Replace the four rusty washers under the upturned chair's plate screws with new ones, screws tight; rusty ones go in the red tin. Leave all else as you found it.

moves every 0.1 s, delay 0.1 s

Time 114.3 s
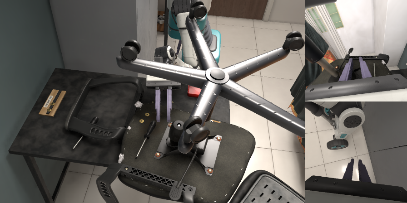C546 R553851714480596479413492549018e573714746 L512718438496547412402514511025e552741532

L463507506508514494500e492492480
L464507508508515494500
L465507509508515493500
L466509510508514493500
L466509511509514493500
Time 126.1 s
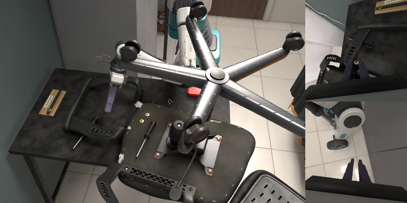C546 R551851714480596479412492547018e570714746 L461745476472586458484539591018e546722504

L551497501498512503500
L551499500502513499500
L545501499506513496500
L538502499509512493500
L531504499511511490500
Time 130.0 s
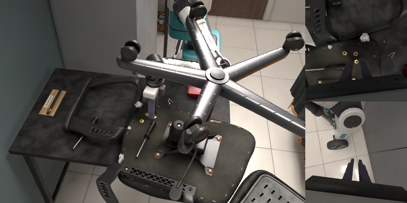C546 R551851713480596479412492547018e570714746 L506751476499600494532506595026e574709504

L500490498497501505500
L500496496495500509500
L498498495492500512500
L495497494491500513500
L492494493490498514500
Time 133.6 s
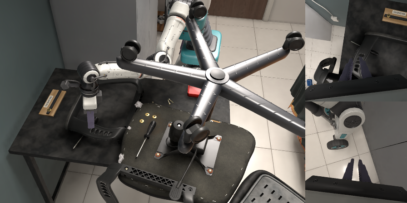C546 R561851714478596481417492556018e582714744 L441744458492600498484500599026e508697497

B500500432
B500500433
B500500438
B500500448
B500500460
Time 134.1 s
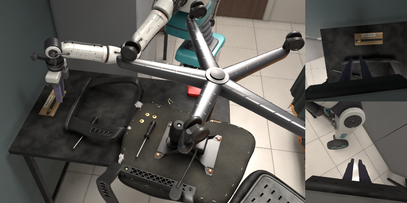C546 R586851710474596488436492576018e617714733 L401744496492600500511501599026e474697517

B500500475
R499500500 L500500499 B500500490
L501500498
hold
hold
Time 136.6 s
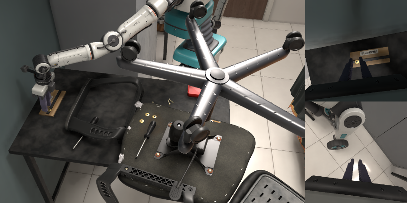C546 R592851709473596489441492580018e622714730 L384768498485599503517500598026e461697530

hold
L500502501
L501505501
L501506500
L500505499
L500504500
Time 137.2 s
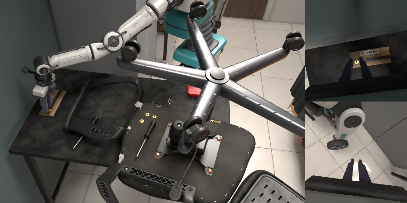C546 R592851709473596489441492580018e622714730 L384770498485599503517500598026e461697530

L500504500
L500503500
L500502500
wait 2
L500502500500500500490
hold
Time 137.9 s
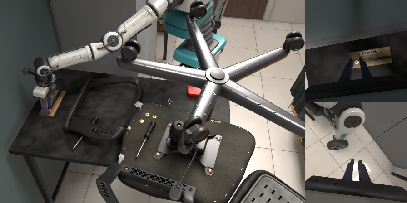C546 R592851709473596489441492580018e622714730 L384771498485599503517500599026e461697531

hold
hold
hold
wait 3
L500501500
L500498501
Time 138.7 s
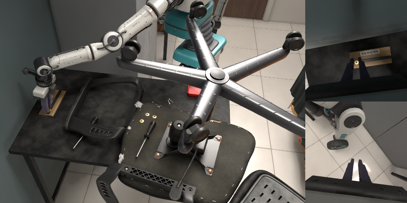C546 R592851708473596489441492580018e622714730 L384771498485599503517500599018e461697531

L500493501
L500486500
L500479499
L500473500
L501468501
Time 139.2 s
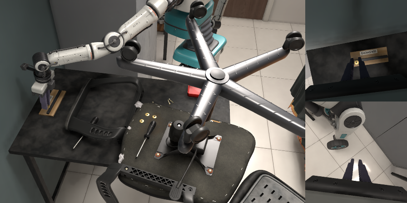C546 R592851709473596489441492580018e622714730 L384764498485599503517500599018e462697529

L501463502500500501500
L500462506499501502500
L499464513498503503500
L498471523498504505500
L498481533497506508500
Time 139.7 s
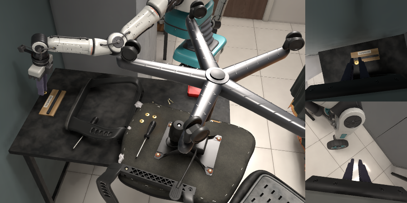C546 R592851709473596489441492580018e622714730 L383743504479598500521504598018e467696522

L498490538496507509500
L498495539496507510500
L498497540497507510500
L498498541497508510500
L498499536497507509500
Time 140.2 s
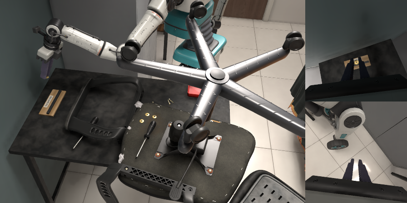C546 R592851709473596489441492580018e622714730 L382740526461592496531517593018e476710523

L498500528497505507500
L499500518498503504500
L499500508500502502500
hold
hold
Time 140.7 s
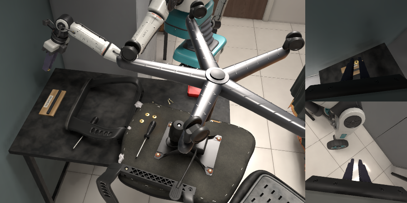C546 R592851709473596489441492580018e622714730 L381739534454589496535523591018e478714525

hold
hold
B500500505
B500500518
L501500499 B500500535
R499500500 L501500498 B500500550
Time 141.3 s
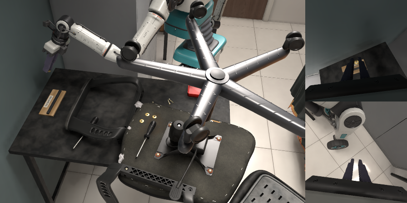C546 R588851710474596488438492578018e616714733 L384739528454589494532522592018e484714520

B500500558
L500500499 B500500559
B500500553
B500500541
B500500524
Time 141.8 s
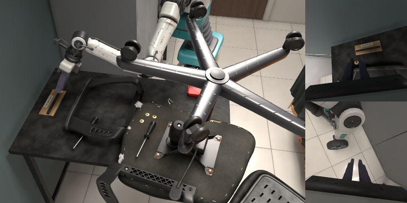C546 R571851713476596484424492565018e595714741 L406739495456589486514522597018e502714508

L500500501 B498500511
R501500500 L499500502 B493500514
B486500529
L501499498 B479499546
R499500500 L502500498 B473499558
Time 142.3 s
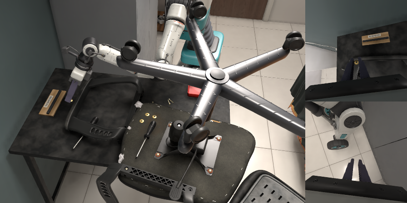C546 R565851712478596481418492556018e585714743 L423740479458589481503522597018e522714500

B470498564
L501500500 B470498564
B472498560
B477499551
B483499538
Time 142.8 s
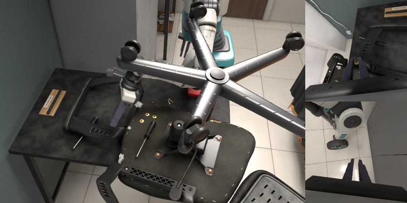C546 R559851708483596477407492537018e574714743 L472739450463589473482522596018e559714493

L498500500 B491500521
R500500501 L498500501
L498500501
hold
hold
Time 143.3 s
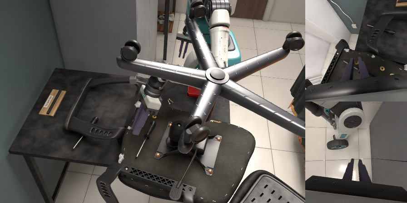C546 R557851707485596476405492530018e569714742 L489740442465589470475522594018e573714491

hold
hold
L513502511500503500500
L527504521501507500500
L536504528501509499500
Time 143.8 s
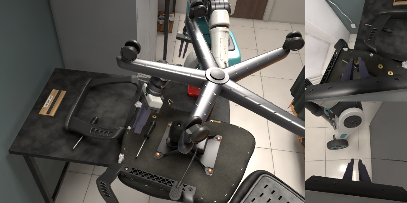C546 R557851707485596476405492530018e569714742 L494740447463589472480522595018e578717494

L539502531502511497500
L537500530503514494500e527505509
L532499526503516493500e526491499
L522501522503516491500e521482491
L513504518502515489500e513477486
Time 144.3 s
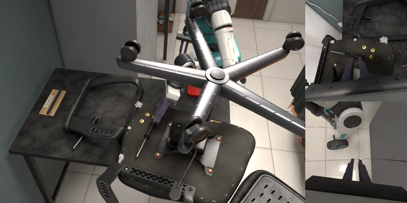C546 R557851707484596476405492530018e570714742 L512740462467593485507519598018e593718497

L505509516501514488500e507474484
L502515516501513487500e503474484
L502518516502510486500e494474484
L503517516502507485500e489473483
L504512513502503487500e489474485
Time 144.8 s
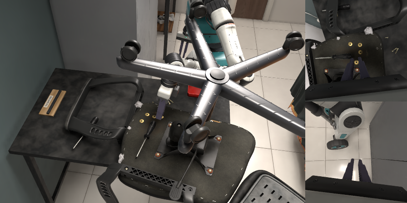C546 R557851707485596476405492530018e569714742 L514748471489599492532511594018e592703488

L504506509502500491500e490479489
L502502504501500495500
L501500501
hold
L500500500
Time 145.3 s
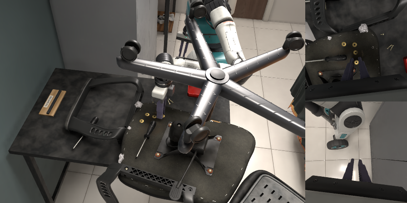C546 R557851707485596476405492530018e569714742 L515750473498600494533506594018e589697485

L500501500
L500505500
L500509501
L500509500
L500507500
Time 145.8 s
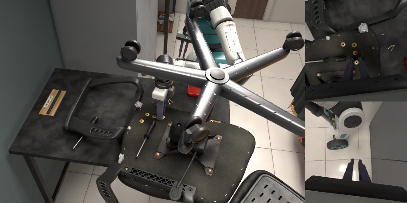C546 R557851707485596476405492530018e569714742 L515753473498600494533506594018e590698485

L500505500501499500500
L500503500
L500502500
hold
hold
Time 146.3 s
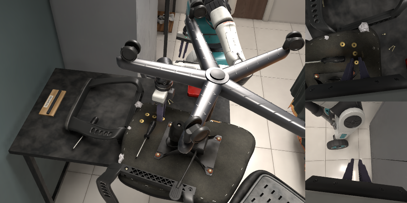C546 R557851707485596476405492530018e569714742 L515754473498600495532506595018e590698485

hold
R505502502499504497500 L500500500500500500508
R511503504498509493500
R515504504497512491500
R516504503497514490500 L500499500
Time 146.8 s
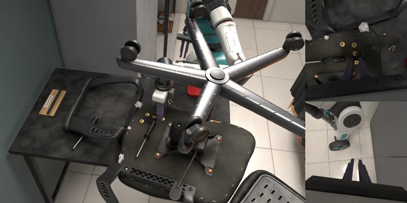C546 R560852708489596475408499539018e570714742 L515754473498600495532506595018e590698485

R517503501497515489500 L500496500
R514503500496515490500 L500492500
R513501498495515490500 L500488500
R513499496495515490500 L499486499499500501500
R507497495495515491500 L495488496496499505500
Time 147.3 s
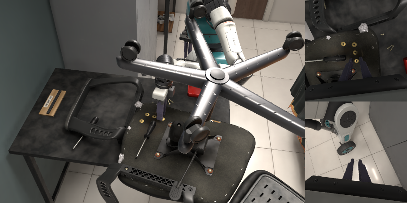C546 R569853708501595468427522564018e575716741 L515749473497600494532506595026e590698485

R504495494495516492500 L492491493493498509500
R498491493495516493500 L491491489491497512500
R492487492494515493500 L490490486489496514500
R481480491493515494500 L490491485489494514500
R472474489492515496500 L490491483490493514500
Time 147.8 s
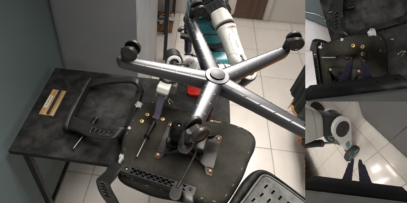C546 R568849704503591459450537578018e575714742 L511745468479595478523527593026e595704489

R466468489492513498500 L490491481491493514500
R463464488492510500500 L491491480492492514500
R462461487493508502500 L492492479493490514500
R464460485493505502500 L493493478494488514500
R467459482493503502500 L494494477495486512500
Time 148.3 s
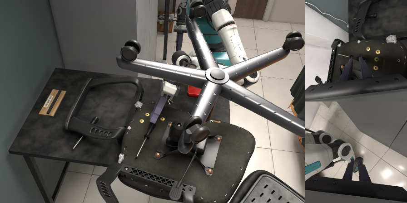C546 R546827696494584446467550580018e570700750 L505739456460581457495545589026e601713497

R470459480494502503500 L494496477497485510500
R473458477494501504500 L496498478500484508500e491502499
R476457475494500504500 L497500480502483506500
R479457472494499504500 L498501483504482504500
R482458469493498505500 L500503485506483502500
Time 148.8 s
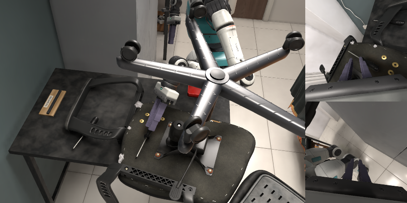C546 R532803683488577437465556575018e565686753 L503739444465576445461542582026e595715496

R485459465493497506500 L500504487507483501500
R487460462493496507500 L501505489509483500500
R488463459492496508500 L502505489509484500500
R488467457491495510500 L503505490510485499500
R487471453491494512500 L503506491511485499500
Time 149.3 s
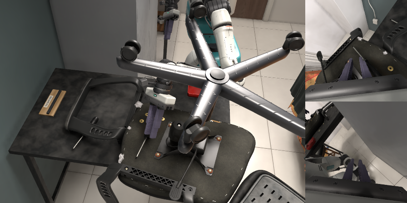C546 R526782662483565426451560564018e564682754 L504741437482585450436529572026e584712491

R486475451490494514500 L503506491511485499500
R486479451490494514500 L504506491511486499500
R486484452491494515500 L505506491512486499500
R485487452491494516500 L505506491513486499500
R486490452492495516500 L505506491513487500500
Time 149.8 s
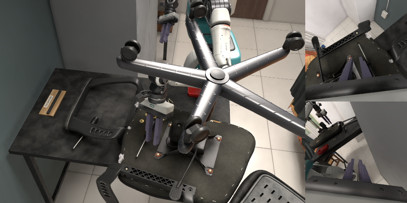C546 R519772638478548415431554548018e564696751 L506745433494594465420517558026e575707488

R486491450492495516500 L506506491513488500500
R487490449492495516500 L506507490513488500500
R488490448493496516500 L507506489514488500500
R490489448494496515500e488538468 L507506489514489500500
R492487448494496515500e487534466 L506505491511491500500
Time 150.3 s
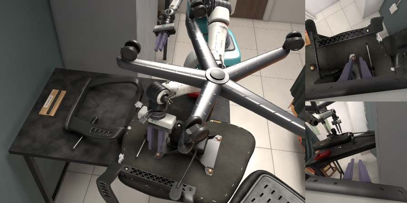C546 R512766606475525406412534533018e560725733 L510748427500600493408502538026e562697484

R493485449494496515500 L504504494507494500500
R495483449494497515500 L502501496503497500500
R497482450495497514500 L501500498501499500500
R498480450495497514500
R499478453495498513500
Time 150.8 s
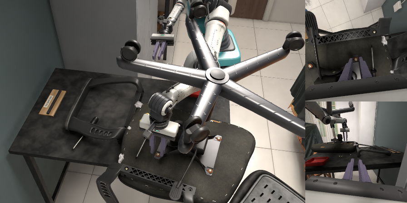C546 R509757581476509403404513525018e556738716 L512749425500600501406500533026e557693484

R501481462496499511500
R501487474498499508500
R501493487499499504500
hold
hold
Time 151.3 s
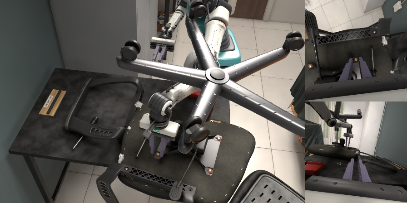C546 R510750565478500402402500522018e554744700 L512749425500600500406500533026e557693484

hold
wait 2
L500502500500500500491
L500505499
L500507499
L500506499
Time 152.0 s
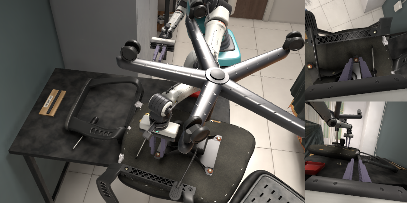C546 R510750566478500402402500522018e554744700 L512751425500600500406500533026e557693484

L500506500
L500505500
L500504500
L500503500
hold
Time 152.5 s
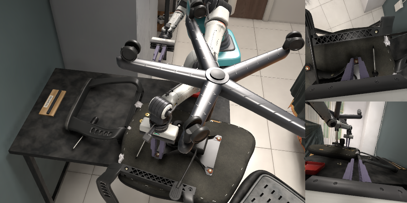C546 R510750566478500402402500522018e554744700 L512753425500600500406500533017e556694485

hold
L493501501500500500496
L488500503
L491501507
L496500510
L503500503
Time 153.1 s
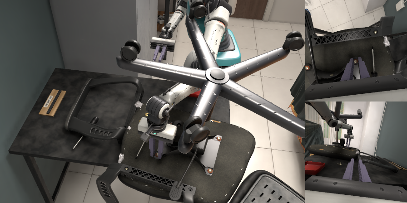C546 R510750565478500402402500522018e554744700 L511753425502600499405502533015e557695485

R499500501 L509501490
L507501483
R500500499 L503501484
L495501497
L490501511
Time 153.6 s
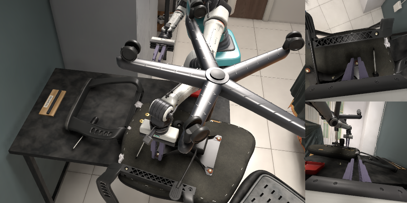C546 R510750566478500402402500522018e554744700 L511753422498600501406498534014e552691485

L491501518
L496501517
L503501504
R499501501 L509501490
L507501483
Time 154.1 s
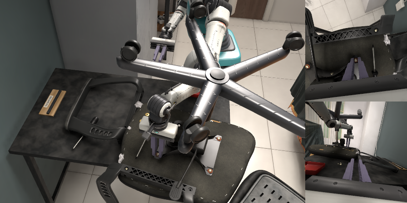C546 R510750565478500402402500522018e554744700 L512753426501600500406501533013e558695485

R500500499 L504501484
L495501497
L490501511
L491501517e513512500
L496501516e517509498
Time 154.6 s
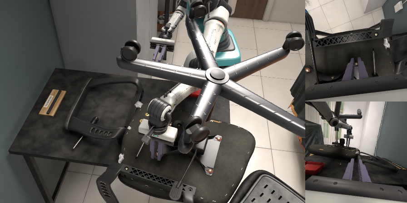C546 R510750565478500402402500522018e554744700 L511753424501600499405501533015e556694484

L503501504
R499500501 L509501490
L507501483
R501500499 L504501484
L496501497
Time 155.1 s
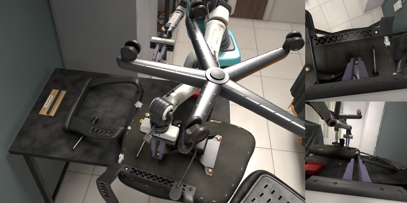C546 R509750566478500402402500522018e554744701 L511753423499600501406498534014e553691484

L490501511
R500500500 L490501518
L496501517
R499501501 L503501504
L509501490
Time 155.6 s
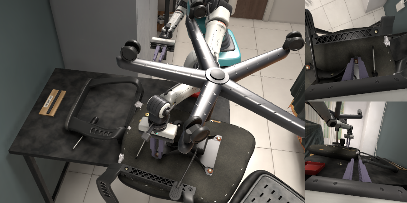C546 R510750565478500402402500522018e554744700 L512753426502600499405502533015e558695484

L507501482
R500500499 L504501484
L496501497
L490501511
L490501518
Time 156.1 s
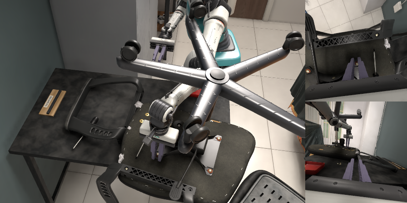C546 R510750565478500402402500522018e554745700 L511753423499600500406499533013e554692484

L496501517
R499500501 L503501504
L509501490
L507501482
L504501484
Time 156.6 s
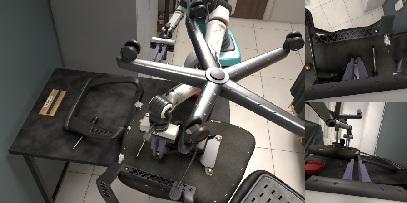C546 R510750566478500402402500522018e554744700 L512753424499600501406499534014e555692484

L496501497
R501500499 L490501512
L490501518e513511500
L496501516
R499500501 L504501504
